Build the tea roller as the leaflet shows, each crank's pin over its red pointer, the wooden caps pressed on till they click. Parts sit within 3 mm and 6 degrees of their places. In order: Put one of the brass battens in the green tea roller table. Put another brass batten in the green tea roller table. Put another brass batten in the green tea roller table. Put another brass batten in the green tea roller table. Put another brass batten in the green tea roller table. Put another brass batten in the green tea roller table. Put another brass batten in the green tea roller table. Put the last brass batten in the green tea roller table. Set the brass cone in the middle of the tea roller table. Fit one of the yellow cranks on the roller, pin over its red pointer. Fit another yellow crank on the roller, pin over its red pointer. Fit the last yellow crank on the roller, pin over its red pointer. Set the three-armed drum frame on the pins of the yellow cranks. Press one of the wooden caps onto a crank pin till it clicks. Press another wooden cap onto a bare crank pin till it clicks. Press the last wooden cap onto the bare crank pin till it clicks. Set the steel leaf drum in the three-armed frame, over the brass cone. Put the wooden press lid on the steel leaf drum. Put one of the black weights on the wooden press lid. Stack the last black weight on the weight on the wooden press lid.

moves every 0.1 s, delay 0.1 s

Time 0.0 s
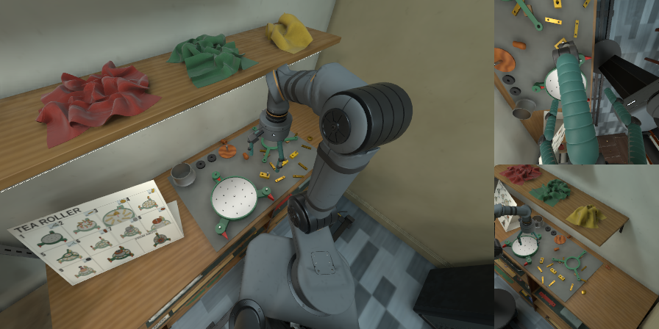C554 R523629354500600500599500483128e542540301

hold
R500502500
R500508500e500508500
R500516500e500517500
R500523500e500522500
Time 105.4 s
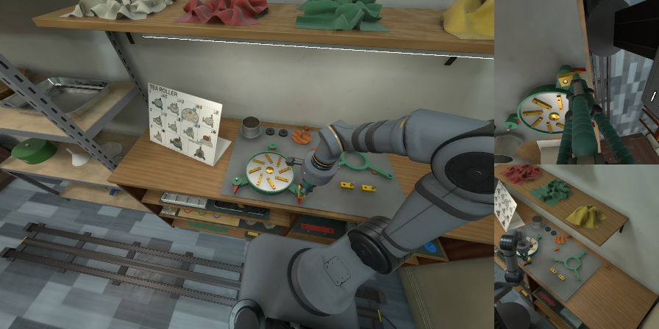C554 R557649326500600500537501407008e578540282

R501501501500500500508
hold
R500500499
hold
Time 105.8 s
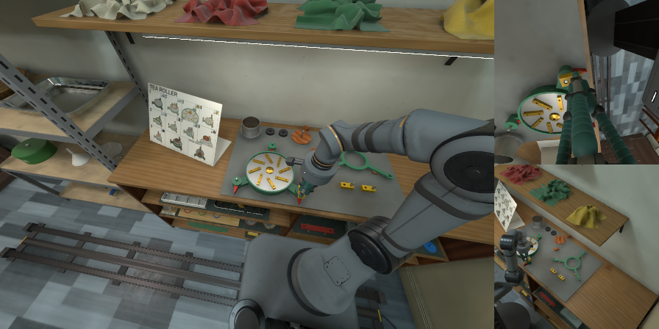C554 R557649326500600500537501407017e578540283

hold
hold
R500493500
R500484500
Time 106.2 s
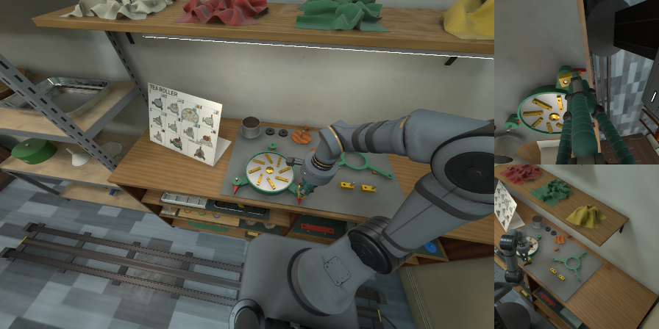C554 R557649326500600500537501407017e578540282

R503475501500499500500
R509473502500497500500
R524482506499492500500
R539495509499487499506
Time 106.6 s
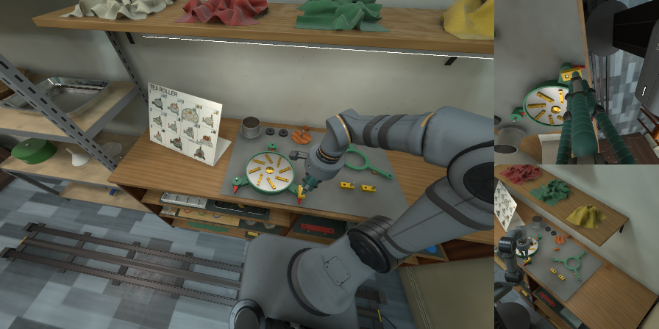C554 R559639326500600501539501408017e581540277

R546503511500485500500
R547505512500484500500
R548505512500484499500
R547505512501484499500
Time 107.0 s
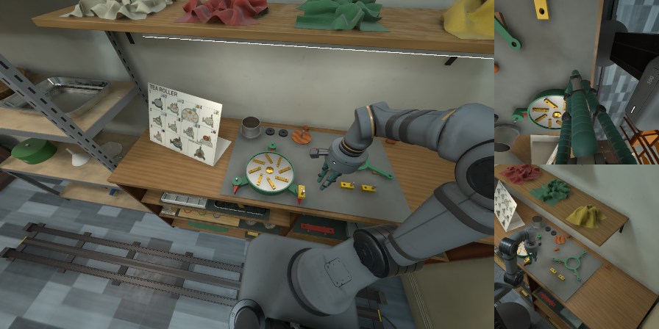C554 R577639331499600500557500418023e583540278

R547505512501484499500
R548504512501484499500
R547504512501485499500
R545505512501485499500
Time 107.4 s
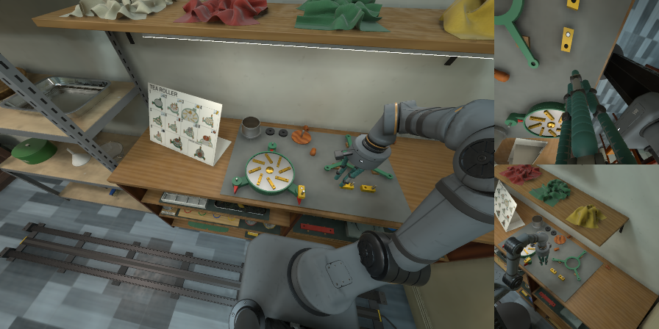C554 R597641336499600500575501434023e589542283

R538506510500487498500
R530506507500490498500
R517509504501494499500
R507511502501497499500
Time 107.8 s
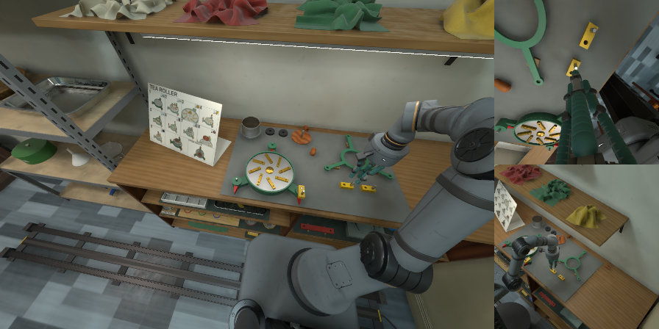C554 R614644340500600499586500449023e595545290

R502509501
R500505501
hold
hold
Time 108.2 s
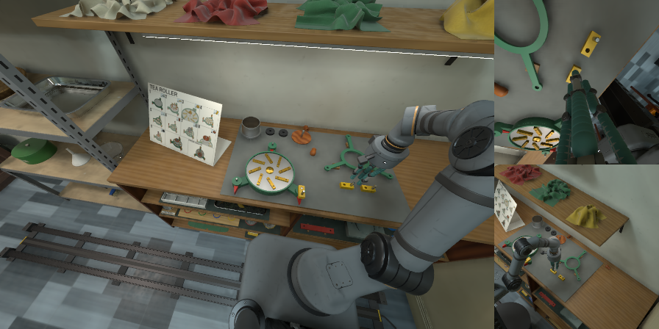C554 R616647340500600500587500451023e597546291

hold
R500505500
R500510500e504505502
R500516500
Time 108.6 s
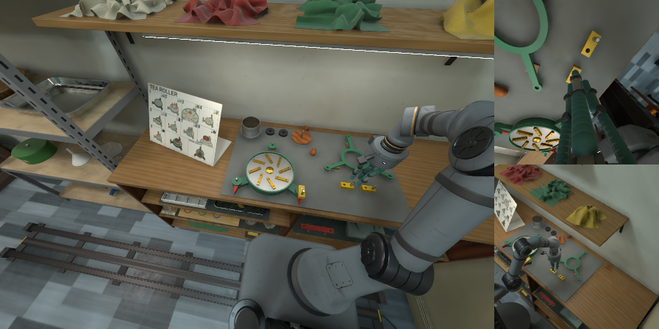C554 R616648340501600500587500451023e597546292

R501519499
R500517499
R500512500
R500507500
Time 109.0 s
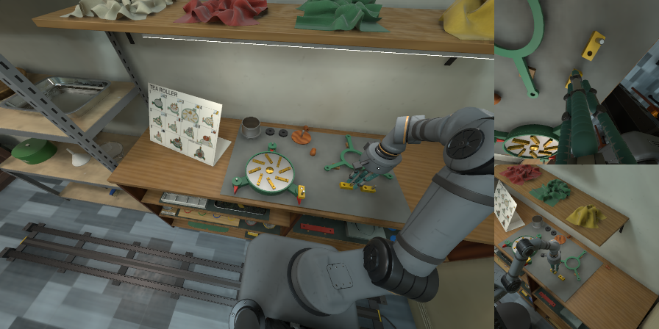C554 R616656340501600500587500451023e599549294

R500503500
hold
hold
R500500500500499500477
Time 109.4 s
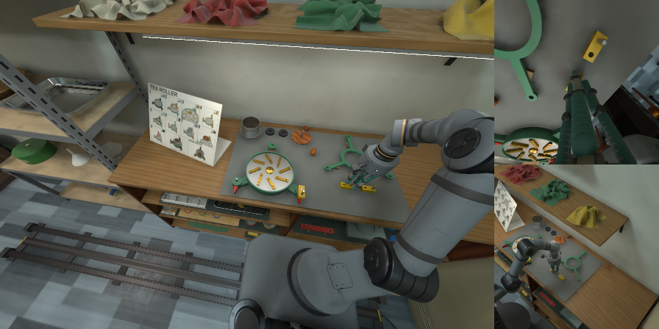C554 R616657340501600500587500451023e599550295

hold
hold
hold
hold
hold
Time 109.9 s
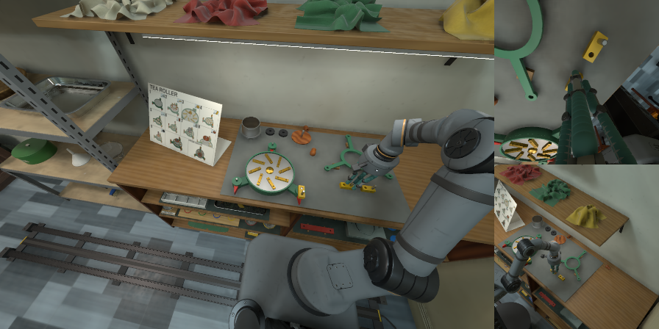C554 R616658340501600500588500452023e599550295

hold
hold
hold
hold
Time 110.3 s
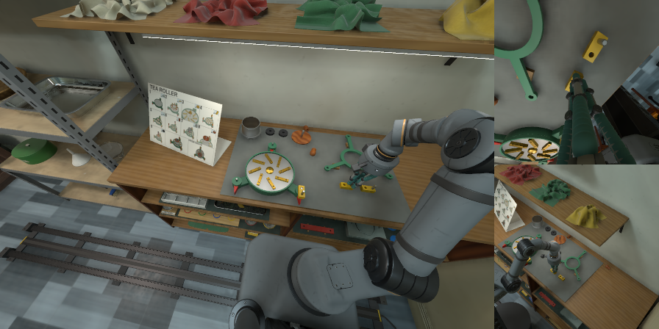C554 R616658340501600500588500452009e599550295

hold
hold
hold
hold
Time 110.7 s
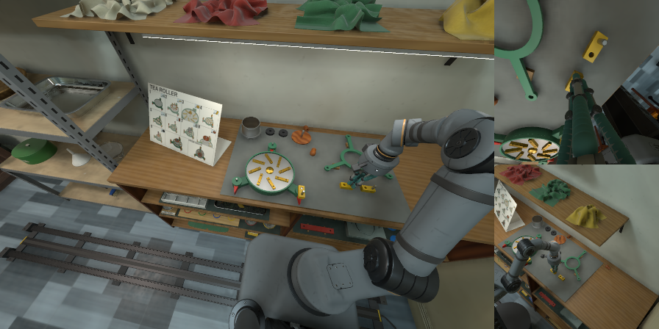C554 R616658340501600500588500452008e599550295

R499492501500501500500
R497485502500502500500
R489483506500506500500
R480485511500510500500
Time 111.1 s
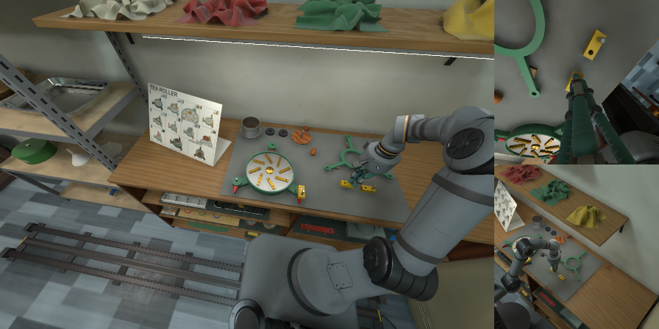C554 R615653341501600500587500450008e598549294

R473489517499514500500
R469493520499517500500
R467495521500518500500
R466495520501518500500
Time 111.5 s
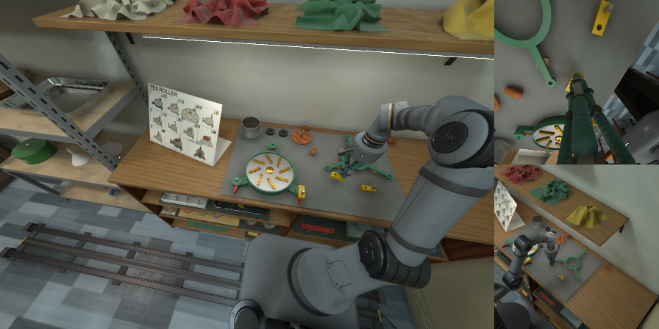C554 R603649348501600499573499432008e593547297

R466495520501518500500
R467495520500518501500
R466495520500518501500
R467495520500518500500
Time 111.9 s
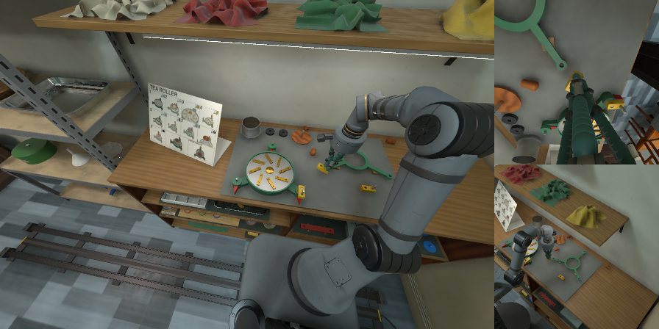C554 R589647357501600500552499415008e586548303

R467495520501517500500
R467495520501518500500
R467494520501518500500
R467495520500518501500e485508517
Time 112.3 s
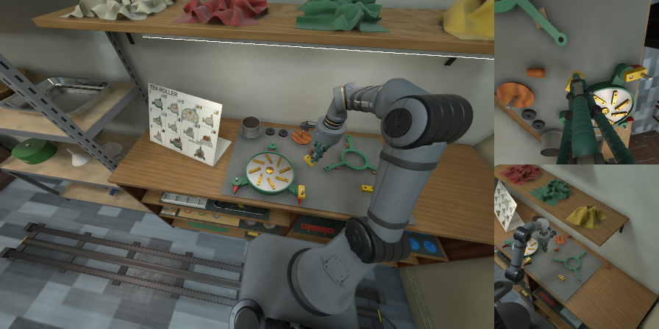C554 R574645366501600500527500404008e578549310

R467495520500518501500
R467495520500517500500
R467494520501517500500
R466495520501518500500
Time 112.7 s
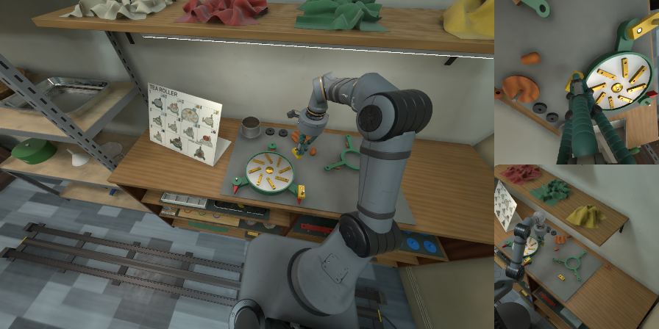C554 R560643375501600499501499400008e571552318

R467495520501518500500
R467495520500518500500
R467495520500518500500
R468495520501517500500
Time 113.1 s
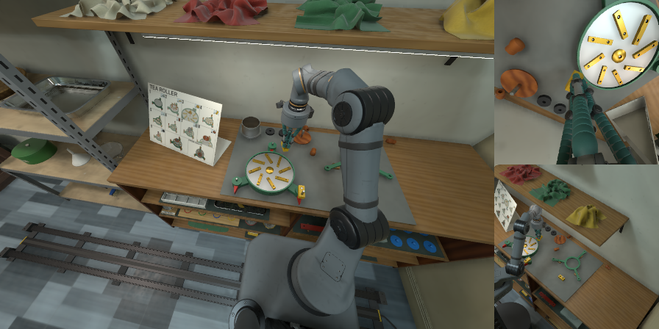C554 R545640383500600499473500404008e561555327

R473496517501514500500
R478498513501511500500
R487504508501507500500
R494509504501504501500
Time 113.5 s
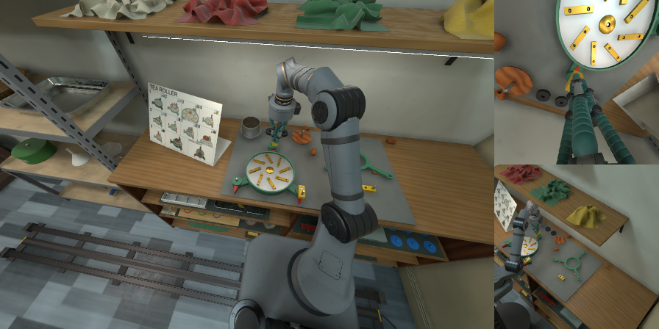C554 R534639390501600500455500411008e552558334

R498509501
R500505500500500500500
R500502500
hold
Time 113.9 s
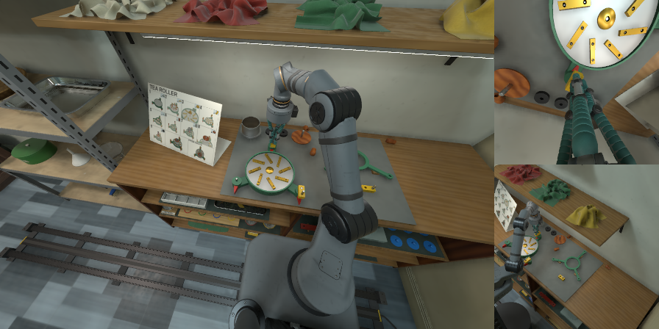C554 R533643391500600500453500412008e551560335

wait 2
R500500500
R500501500
R500502499
R500503499
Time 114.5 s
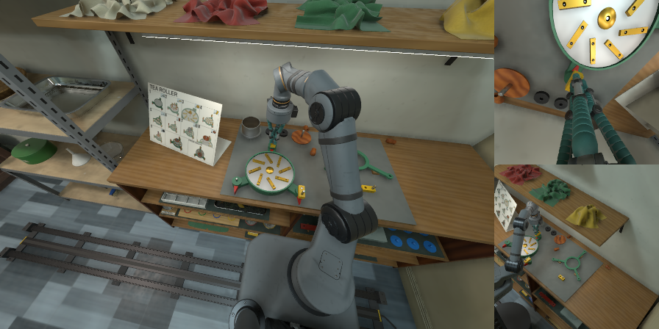C554 R533643391501600500453501412008e551560335

R499503500
R499504500
R500505500
R500505499
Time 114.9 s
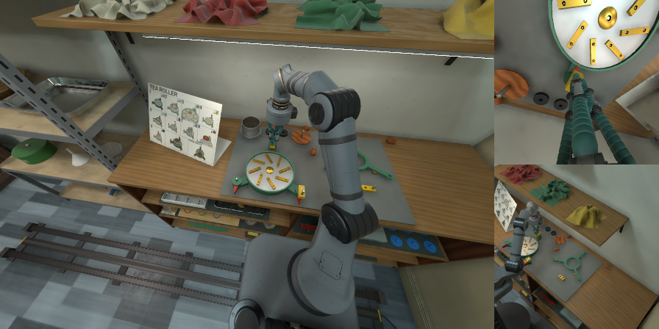C554 R533645391501600500453501412008e551560335

R500504500
R500504500
R501505500
R501505500
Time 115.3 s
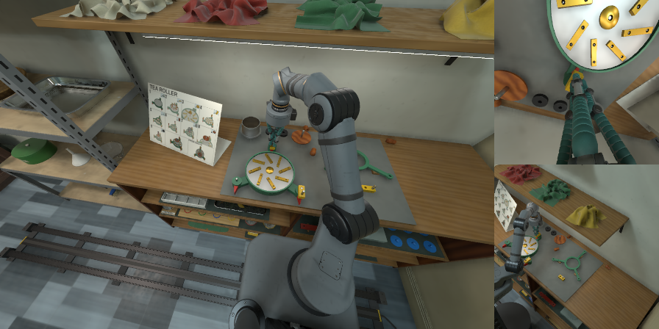C554 R533647391501600500453501412008e551561336

R500504500
R500503500
hold
hold
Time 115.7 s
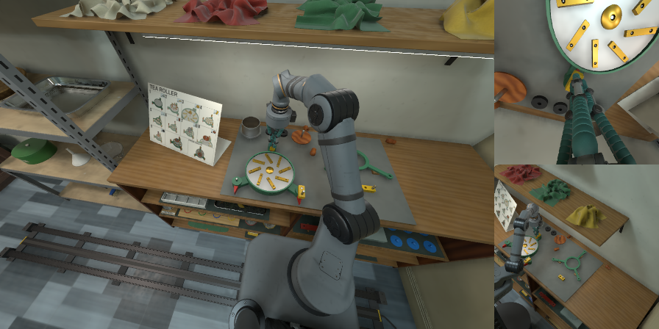C554 R533649391501600500453501412008e551562336

hold
R500500500500500500510
R500500500500500500508
hold
hold
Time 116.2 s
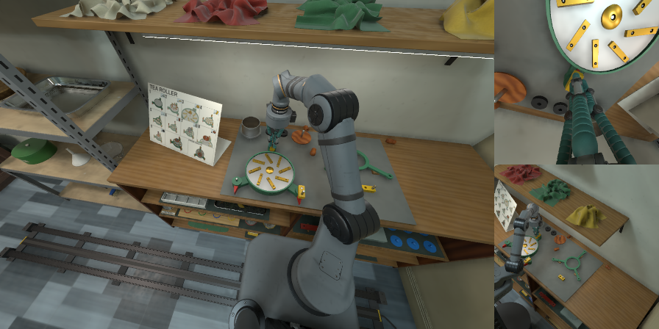C554 R533649391501600500453500412014e551562336

hold
hold
R500492500
R501483499
R505474497500498500500
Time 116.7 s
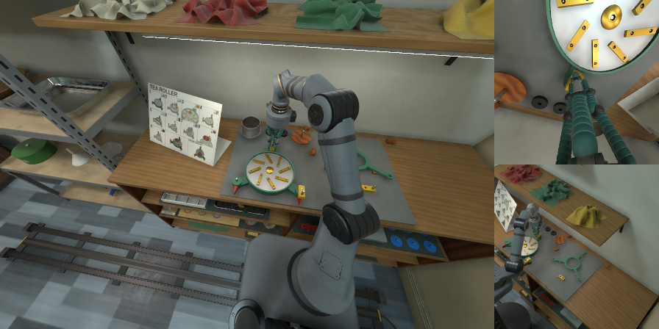C554 R533648391500600500453500412017e551561336

R511471493500495500500
R525481486500489500500
R539495480499484500506
R545502478499482500500
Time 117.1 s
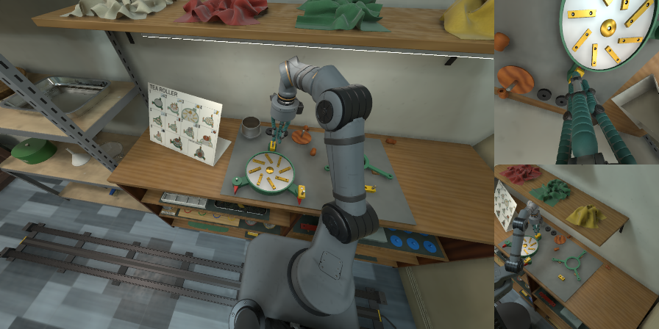C554 R539637387500600501461501408017e556556331

R544503478500481500500e530492477
R543503477500481500500
R544502477499481500500
R544502478499482500500
